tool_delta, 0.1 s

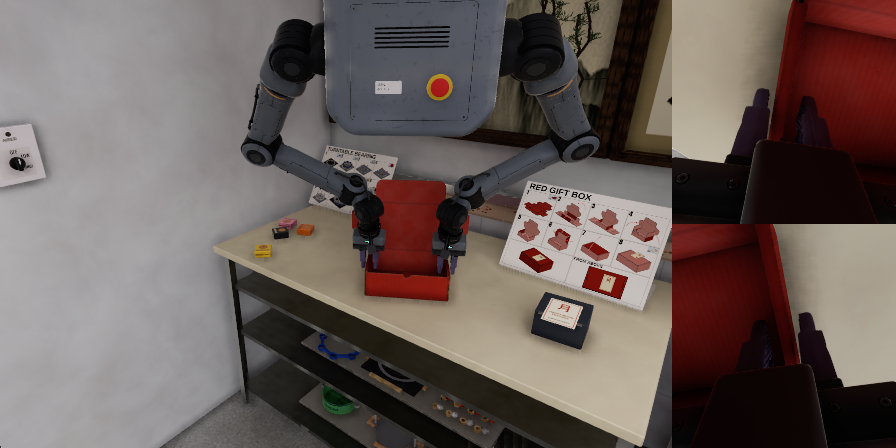R 326 664 1206, 5 97 25, 98 -1 -17, 27. L 94 663 1249, 4 97 25, 99 1 -17, 27. Base. Camera 1533, -1 39 92, 100 2 0

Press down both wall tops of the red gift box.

R505503468499485500500 L505497468501485500500 B500500500
